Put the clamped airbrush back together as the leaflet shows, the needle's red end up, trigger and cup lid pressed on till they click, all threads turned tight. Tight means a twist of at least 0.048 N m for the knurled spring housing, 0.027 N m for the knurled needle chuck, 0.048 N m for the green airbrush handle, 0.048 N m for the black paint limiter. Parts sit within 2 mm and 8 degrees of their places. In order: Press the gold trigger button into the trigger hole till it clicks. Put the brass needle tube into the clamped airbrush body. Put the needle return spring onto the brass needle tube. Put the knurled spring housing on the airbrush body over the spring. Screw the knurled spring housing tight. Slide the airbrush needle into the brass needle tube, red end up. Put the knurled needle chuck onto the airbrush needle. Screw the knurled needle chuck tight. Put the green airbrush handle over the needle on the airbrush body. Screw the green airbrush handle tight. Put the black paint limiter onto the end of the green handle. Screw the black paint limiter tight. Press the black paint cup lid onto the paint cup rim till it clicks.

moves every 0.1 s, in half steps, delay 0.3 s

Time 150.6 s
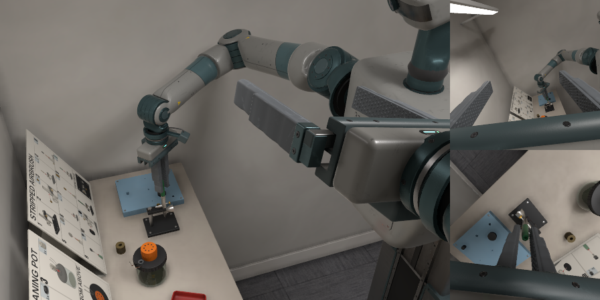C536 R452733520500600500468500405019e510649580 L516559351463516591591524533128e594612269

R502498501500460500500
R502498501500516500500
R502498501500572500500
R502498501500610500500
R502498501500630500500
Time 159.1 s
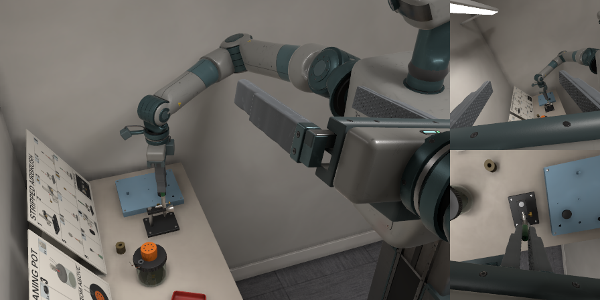C536 R452733520500600500523500597012e511652580 L516559351463516591591524533128e594612269

R502500501500600500500
R502500501500562500500
R502498501500532500500
hold
hold
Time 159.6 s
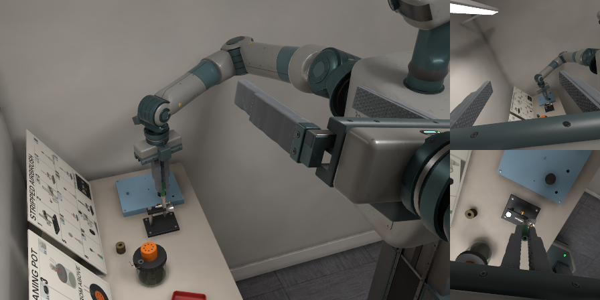C536 R452733520500600500586500550012e512654579 L516559351463516591591524533128e594612269

R502498501500502500500
hold
hold
R502498501500510500500
R502498501500520500500
R502498501500528500500
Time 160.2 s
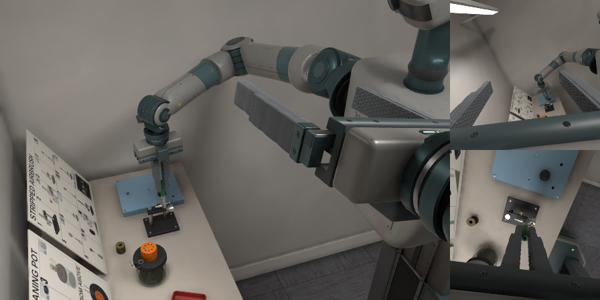C536 R452733520500600500589500545012e512654579 L516559351463516591591524533128e594612269

R502498501500530500500
R502498501500530500500
R502498501500530500500
R502498501500532500500
R502498501500532500500
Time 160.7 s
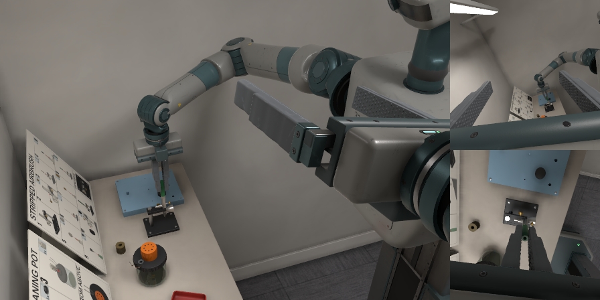C536 R452733520500600500595500532012e512655579 L516559351463516591591524533128e594612269

R502498501500532500500
R502498501500532500500
R502498501500532500500
R502498501500530500500
R502498501500526500500
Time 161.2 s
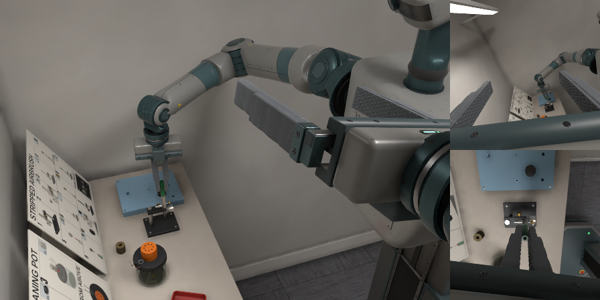C536 R452733520500600500599500510012e512655579 L516559351463516591591524533128e594612269

R502498501500520500500
R502498501500514500500
R502498501500512500500
R502498501500512500500
R502498501500512500500
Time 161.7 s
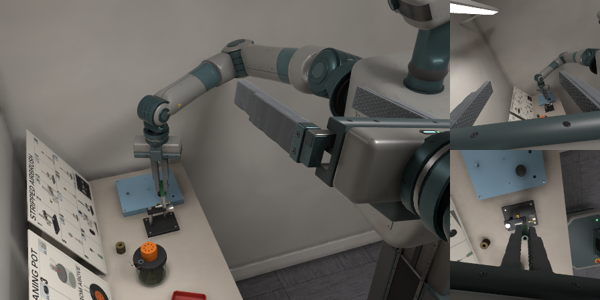C536 R452733520500600500600500492012e512656579 L516559351463516591591524533128e594612269

R502498501500510500500
R502498501500510500500
R502498501500498500500
hold
hold
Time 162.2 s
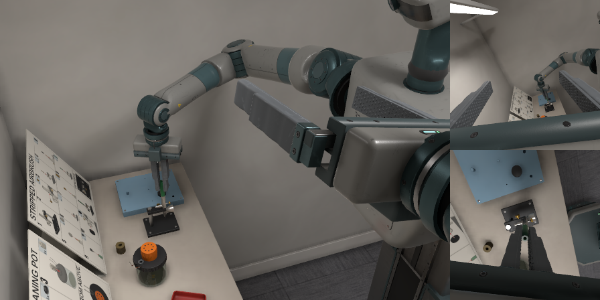C536 R452733520500600500599500485012e512656579 L516559351463516591591524533128e594612269

hold
hold
R502498501500506500500
R502498501500514500500
R502498501500520500500
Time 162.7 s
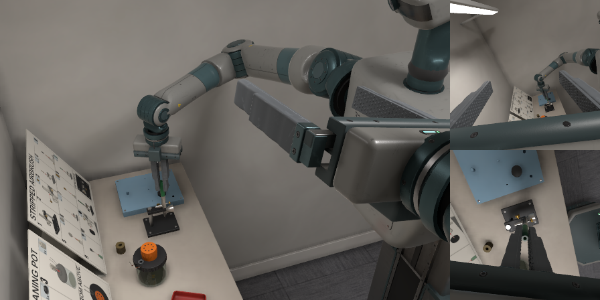C536 R452733520501600500599499486012e512656579 L516559351463516591591524533128e594612269

R502498501500520500500
R502498501500514500500
hold
R502498501500504500500
hold
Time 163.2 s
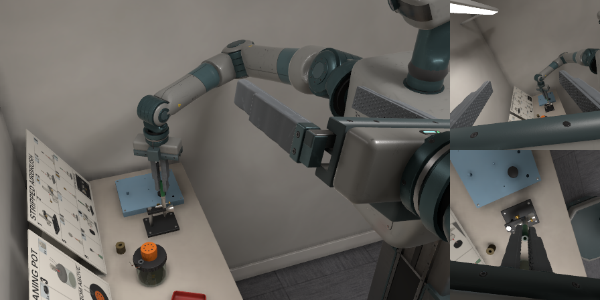C536 R452733520501600500597499476012e512657579 L516559351463516591591524533128e594612269

hold
hold
R502498501500502500510
hold
hold
hold
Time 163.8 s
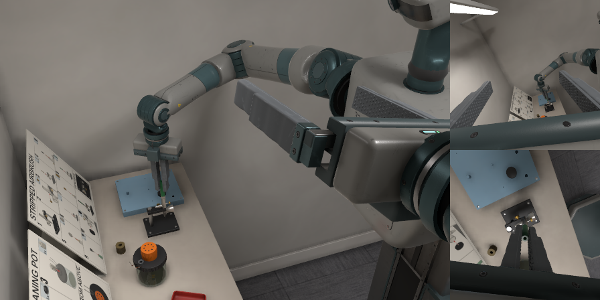C536 R452733520501600500597499475012e512657579 L516559351463516591591524533128e594612269

R503486499
R503464499
R502438505500488500500
R500416513500466500500
R500420531500442500500
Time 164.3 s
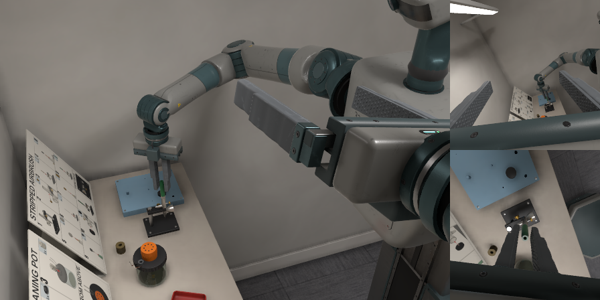C536 R452731520501600500596499474022e512656579 L516559352463516591591524533128e594612269

R498442553500424500500
R497474574500408500500
R494504584500396500500
R496526585500388500500
R496540581499382502500
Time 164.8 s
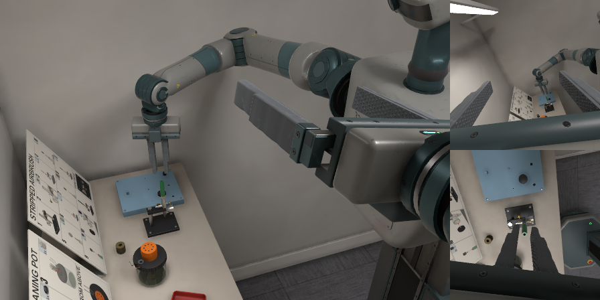C536 R451718527500600500599499512022e514645583 L516559351463516591591524533128e594612269

R496544576499380502500
R494546571499380502500
R495548569499380502497
R497550565499380502500
R497552564501380503500
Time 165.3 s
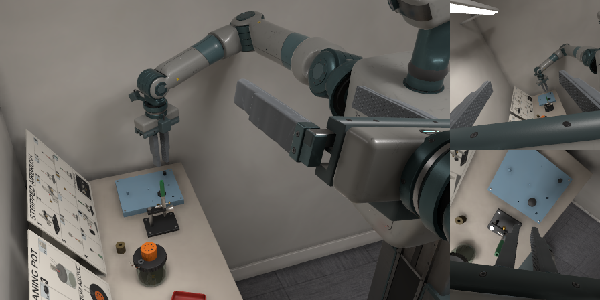C536 R450726543500600500560500580022e519637587 L516559352463516591591524533128e594612269

R496552563501380503500
R496554563502380501500
R497558564502378501500
R497562565502378501500
R495566569501380503500
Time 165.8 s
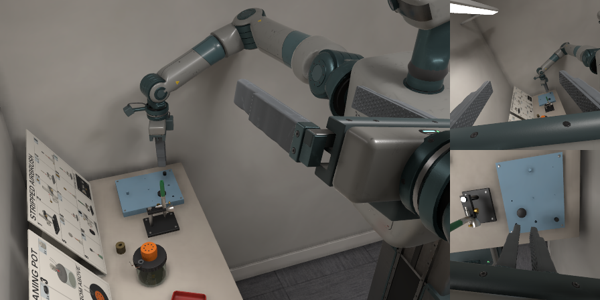C536 R449737555500600500481500598019e521637588 L516559352463516591591524533128e594612269

R496572572499384502500
R496576572499390502500
R496572563501408503500
R498562544502436501500
R500544527502464501500
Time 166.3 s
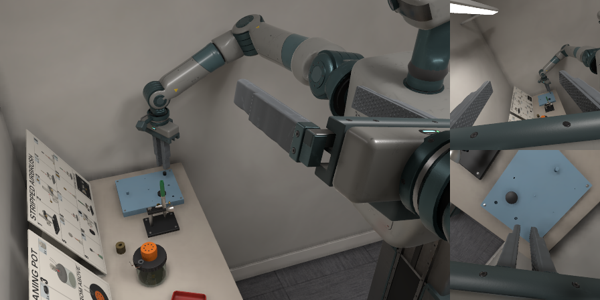C536 R447751569500600499415501553019e520643587 L516559352463516591591524533128e594612269

hold
R502508505
hold
hold
hold
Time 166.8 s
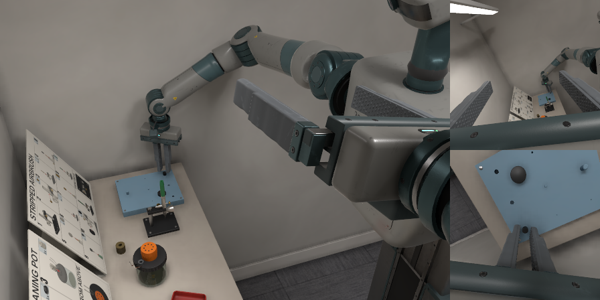C536 R447759575500600500404500526019e520649585 L516559352463516591591524533128e594612269

R502506501502498501500
R503512504
R503518504
R501518503500498500500
R501516503
R502512501
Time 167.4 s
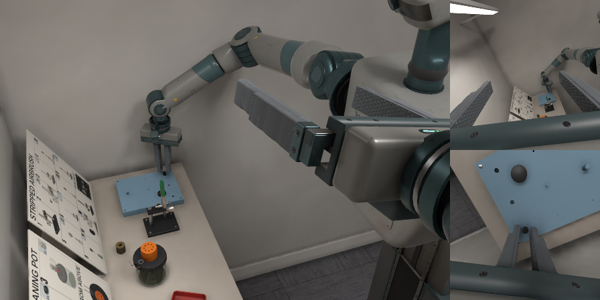C536 R447761576500600500403500525019e520650585 L516559352463516591591524533128e594612269

hold
hold
hold
R501498498500500500489
hold
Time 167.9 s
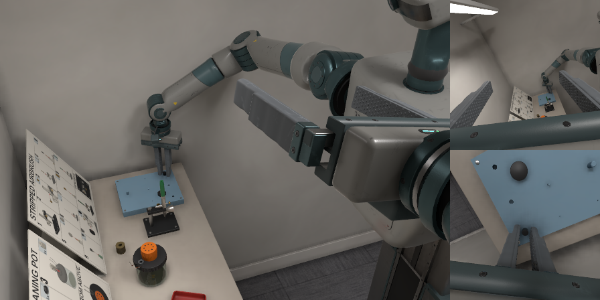C536 R447764576500600500403500525019e519652584 L516559352463516591591524533128e594612269

hold
R502498501
hold
R502498501500500500496
R502498501500500500504
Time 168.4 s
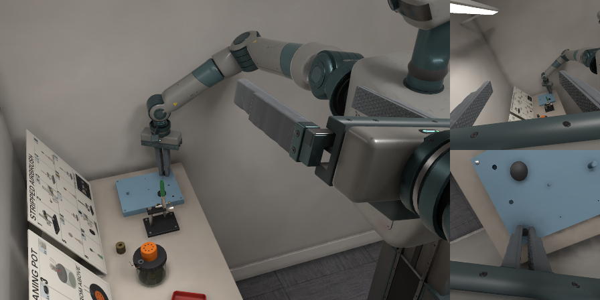C536 R447764576500600500403500525011e519652584 L516559352463516591591524533128e594612269

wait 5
Re505514498
Re513526497
R503498499e520536496
Re522542495
Re523546494
Re524550492
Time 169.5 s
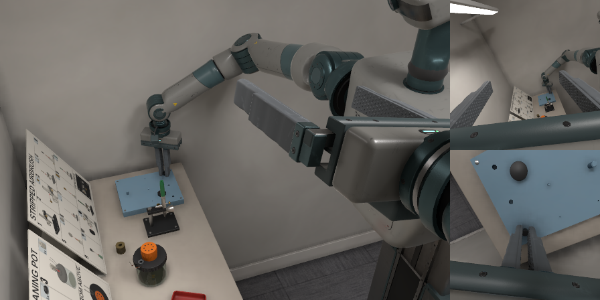C536 R447764576500600500403500525011e521655584 L516559352463516591591524533128e594612269

Re524556487
R502498501e521560484
Re523564480
R502498501e523566476
Re523570471
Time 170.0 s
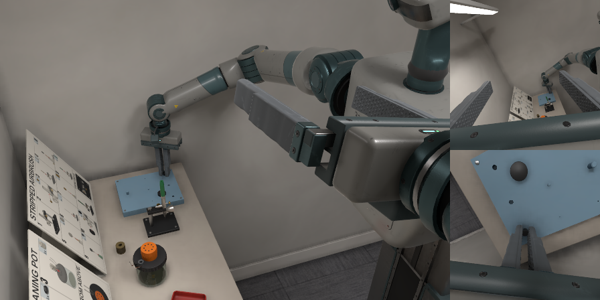C536 R447764576500600500403500524011e525665582 L516559352463516591591524533128e594612269

Re521570468
Re517568466
hold
hold
R502498501
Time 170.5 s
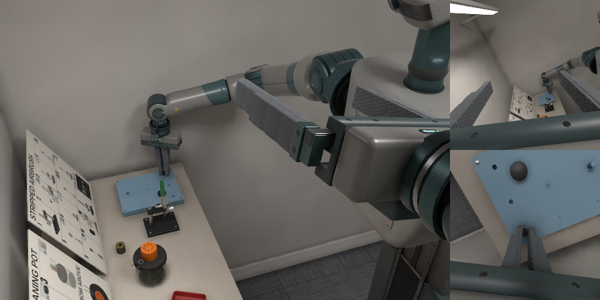C536 R447764576500600500403500525011e530678577 L516559352463516591591524533128e594612269

hold
hold
R502474501
R503450499502498501500e503480513
R504418488502482501500e505462525
R505396471500462500500e503450530
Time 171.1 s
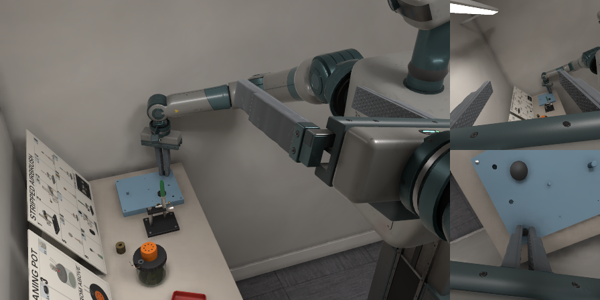C536 R447764576500600500403500525011e531681575 L516559352463516591591524533128e594612269

R508388448500438500500
R508390426498420499500
R511400407499404497500e484438523
R513408397499394497500e476444517
R515414389499386497500e471450510
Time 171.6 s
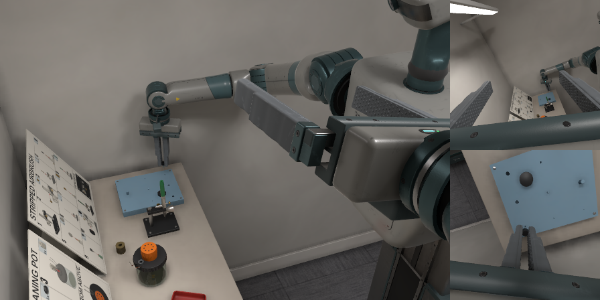C536 R447747571499600501400499502011e532671582 L516559352463516591591524533128e594612269

R515422385499382497500e464456505
R514426382498382499500e457466497
R514432377498384499500e451484487
R515438376498392499500e445504475
R515446376498402499500e442522464
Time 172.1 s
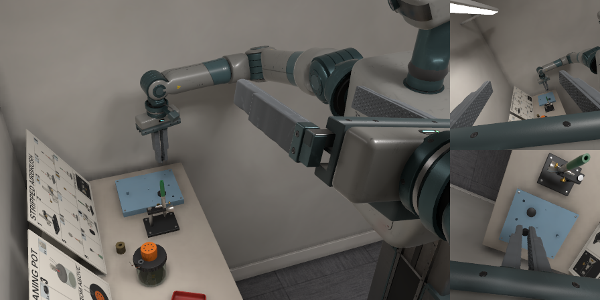C536 R449729550500600501425501434011e526660584 L516559352463516591591524533128e594612269

R512460385498420499500e440526459
R511476402498440499500e445514466
R508496435498462499500e462508477
R505512462498480499500e480506486
R504516484498490499500
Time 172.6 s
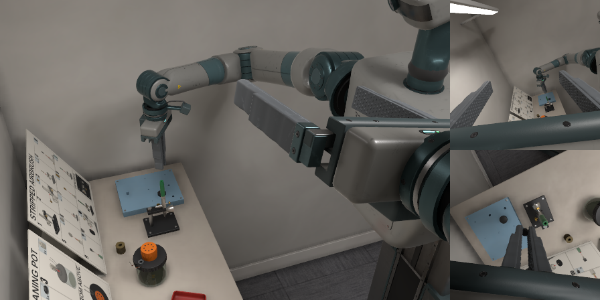C536 R451719526500600501484501401011e515662578 L516559351463516591591524533128e594612269

R503514495
hold
hold
hold
hold
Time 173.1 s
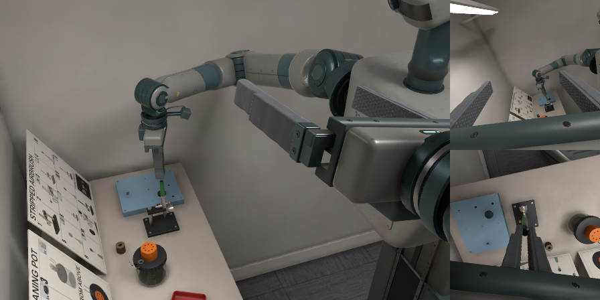C536 R452721519500600500498500400011e513663577 L516559352463516591591524533128e594612269

R502500501
R502502501
R501504503
R501506503
R502506501
R502506501
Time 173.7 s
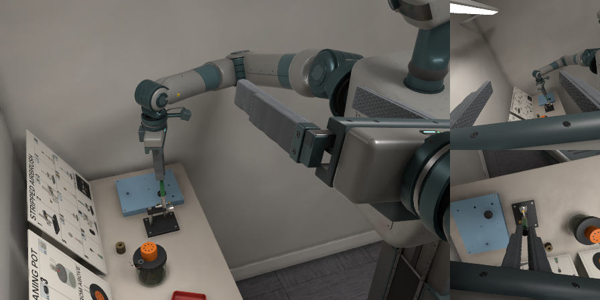C536 R452721519500600500498500400011e513663577 L516559351463516591591524533128e594612269

R504506502
R504506502
R504506502
R502506501501500503500
R503506499
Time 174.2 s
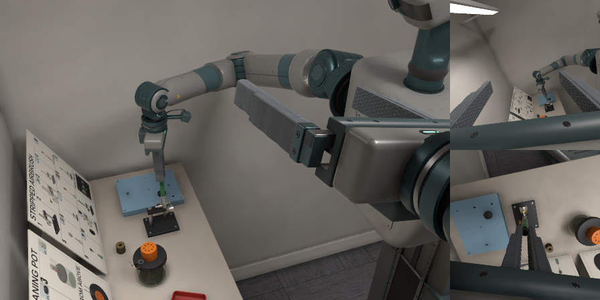C536 R452723519500600500498500400011e514664577 L516559351463516591591524533128e594612269

R503506499
hold
R502504501
hold
hold
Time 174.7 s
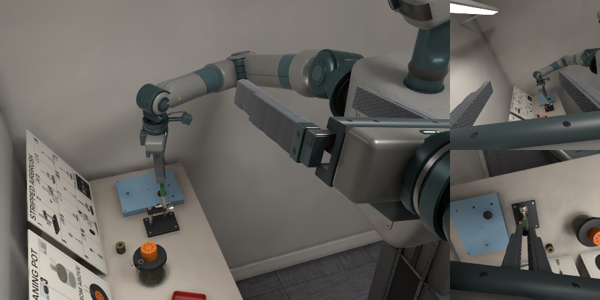C536 R452724519499600501498501400011e514664577 L516559351463516591591524533128e594612269

hold
hold
R502500501498524499500
R502500501498550499500
R503500499498586499500e503528490
R503500499500616500500
